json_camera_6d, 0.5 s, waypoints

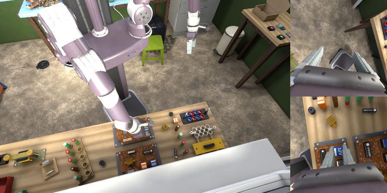R 7 197 805, 44 38 82, 23 83 -51, 27. L 316 -330 988, 14 72 68, -45 66 -61, 94. Base. Camera 852, -1 -51 -86
{"right": {"position": [0.007, 0.197, 0.805], "rotation": [0.870, -0.406, -0.279, 0.227, 0.832, -0.506], "gripper": 0.027}, "left": {"position": [0.316, -0.330, 0.988], "rotation": [0.883, 0.219, -0.415, -0.448, 0.658, -0.606], "gripper": 0.094}, "base": [0.000, 0.000, 0.000]}

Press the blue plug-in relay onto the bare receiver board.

{"right": {"position": [0.005, 0.203, 0.819], "rotation": [0.875, -0.400, -0.274, 0.225, 0.835, -0.501], "gripper": 0.000}, "left": {"position": [0.315, -0.330, 0.988], "rotation": [0.883, 0.219, -0.415, -0.448, 0.658, -0.605], "gripper": 0.094}, "base": [0.000, 0.000, 0.000]}
